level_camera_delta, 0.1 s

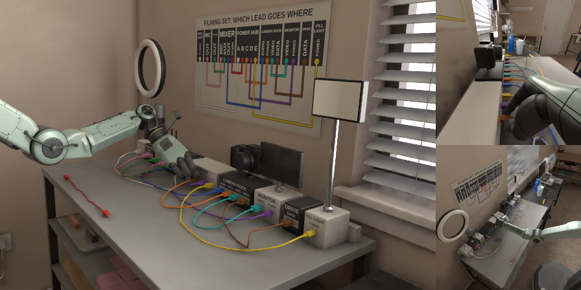R -64 372 1204, 53 83 18, 32 0 -95, 0, tips 14 46 147, 21 70 150, 8 54 76, -14 51 68. Base. Camera 1217, 1 22 98, 100 -3 0

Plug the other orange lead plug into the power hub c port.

R502502500499494501501t508516495i504479492m500500500r500500500 B500500500
